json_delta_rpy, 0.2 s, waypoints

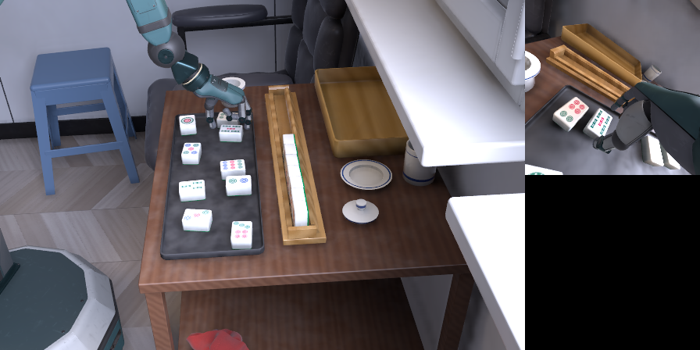R 606 189 49, -2 14 -99, 99 11 0, 42, tips 16 7 125, 15 85 126, 6 43 74. Camera 930 -972 779, -17 79 -59, 98 19 -3

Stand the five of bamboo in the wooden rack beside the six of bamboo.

{"arm": {"position": {"x": 0.0, "y": 0.1, "z": -18.1}, "rotation": {"roll": -0.7, "pitch": 0.0, "yaw": 0.2}, "thumb": {"thumb_x": 0.0, "thumb_y": 0.1, "thumb_z": 0.0}, "index": {"index_x": 0.1, "index_y": 0.5, "index_z": -0.1}, "middle": {"middle_x": 0.0, "middle_y": 0.1, "middle_z": -0.4}}}
